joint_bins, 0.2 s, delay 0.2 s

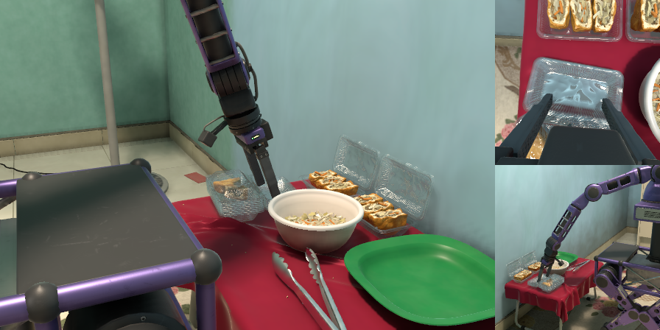R joints -28 103 10 46 -54 23 76, 572 294 47, 32 -2 -95, -5 -100 0, 76. Torso joints 4. Camera 161 -570 434, 37 87 -33, 92 -39 -1

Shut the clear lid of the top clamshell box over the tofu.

125 127 126 129 129 128 133 242 128
